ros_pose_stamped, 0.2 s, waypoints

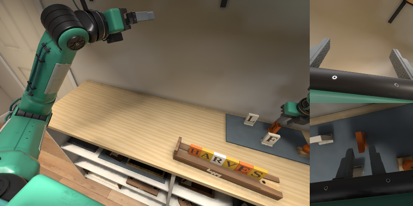R 729 -364 114, 36 -1 -93, -2 -100 0, 27. L 577 259 494, 93 -35 -7, -31 -90 32, 110. Base. Camera 134 30 590, 70 27 -66, 35 -94 0
right_pose: {position: {x: 0.7289, y: -0.3637, z: 0.1138}, orientation: {x: 0.983, y: -0.010, z: 0.181, w: 0.004}}
right_gripper: {position: 0.0271}
left_pose: {position: {x: 0.5770, y: 0.2589, z: 0.4938}, orientation: {x: 0.732, y: -0.011, z: 0.642, w: 0.229}}
left_gripper: {position: 0.1100}
base: {forward: 0.0000, left: 0.0000, turn_left: 0.000}

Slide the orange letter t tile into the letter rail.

right_pose: {position: {x: 0.7293, y: -0.3635, z: 0.1141}, orientation: {x: 0.983, y: -0.011, z: 0.181, w: 0.004}}
left_pose: {position: {x: 0.5771, y: 0.2589, z: 0.4938}, orientation: {x: 0.732, y: -0.011, z: 0.642, w: 0.229}}
